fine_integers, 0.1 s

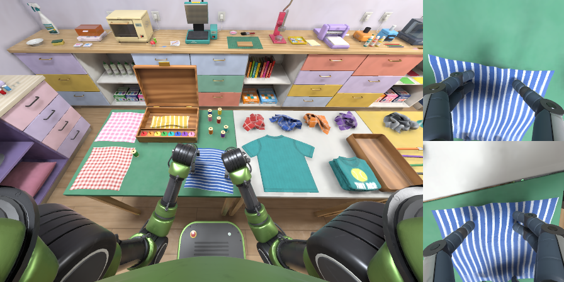R 421 -91 831, 0 0 -100, -99 12 0, 66, tips 0 -42 145, 12 41 147, -12 41 146. L 446 97 829, 0 0 -100, 100 -7 0, 66, tips 0 42 146, 12 -41 147, -12 -41 147. Base. Head 0 55. Camera 104 0 1533, 57 0 -82, 0 -100 0
42109,-9123,83054,-20800,23533,7,6554,0,-4171,14542,1152,4083,14658,-1151,4102,14648,44554,9652,82880,-22919,-21467,15,6559,0,4190,14586,1152,-4097,14658,-1151,-4061,14668,0,0,0,-16,9615

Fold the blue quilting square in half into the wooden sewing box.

42089,-9120,82588,-20799,23541,15,6627,0,-4200,14543,1152,4121,14660,-1152,4141,14615,44539,9655,82613,-22916,-21472,15,6605,0,4222,14587,1152,-4093,14706,-1151,-4110,14684,-1,-2,-3,-25,9602
